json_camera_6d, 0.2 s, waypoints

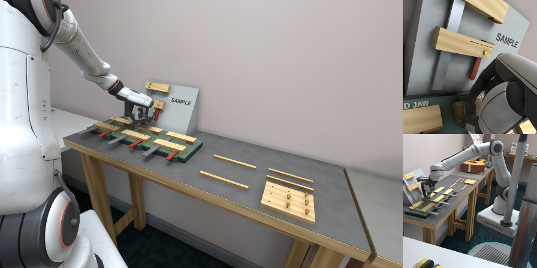R -264 -39 886, 2 89 46, 90 -22 38, 0, tips 24 57 153, 27 73 154, 10 63 90, -14 60 80, -31 59 73. Base. Camera 392, 6 -91 -42
{"arm": {"position": [-0.264, -0.039, 0.886], "rotation": [-0.433, -0.412, 0.802, 0.901, -0.217, 0.375], "gripper": 0.000, "thumb": [0.024, 0.057, 0.153], "index": [0.027, 0.073, 0.154], "middle": [0.010, 0.063, 0.090], "ring": [-0.014, 0.060, 0.080], "little": [-0.031, 0.059, 0.073]}, "base": [0.000, 0.000, 0.000]}

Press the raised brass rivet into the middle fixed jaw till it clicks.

{"arm": {"position": [-0.263, -0.039, 0.886], "rotation": [-0.433, -0.409, 0.803, 0.901, -0.217, 0.376], "gripper": 0.000, "thumb": [0.025, 0.065, 0.150], "index": [0.028, 0.065, 0.152], "middle": [0.009, 0.063, 0.090], "ring": [-0.014, 0.061, 0.080], "little": [-0.031, 0.059, 0.073]}, "base": [0.000, 0.000, 0.001]}
